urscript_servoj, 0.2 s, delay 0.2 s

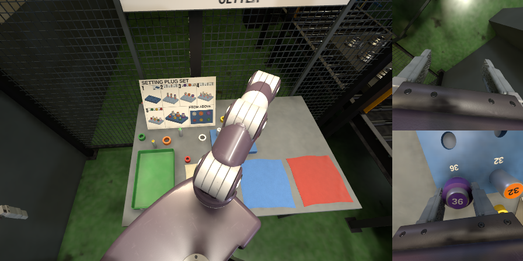R joints 73 63 21 68 1 28 -35, 195 -631 73, 1 0 -100, 63 78 0, 51. L joints 26 38 8 96 0 38 -26, 446 377 263, 0 0 -100, 0 100 0, 94. Torso joints 894. Base. Head -43 57. Camera -7 -49 906, 40 -37 -84, -68 -73 0
servoj([1.2795, 1.1065, 0.3627, 1.1852, 0.0123, 0.4839, -0.6115]) # right
rq_move(118) # right
servoj([0.4565, 0.6562, 0.1470, 1.6752, 0.0008, 0.6645, -0.4571]) # left
rq_move(0) # left
set_torso([0.894])
set_base([0.000, 0.000, 0.0000])
set_head([-0.7509, 0.9985])

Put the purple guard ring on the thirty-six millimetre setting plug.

servoj([1.2796, 1.1380, 0.3612, 1.1619, 0.0130, 0.4759, -0.6121]) # right
rq_move(144) # right
set_base([0.000, 0.000, 0.0004])
set_head([-0.7494, 0.9988])
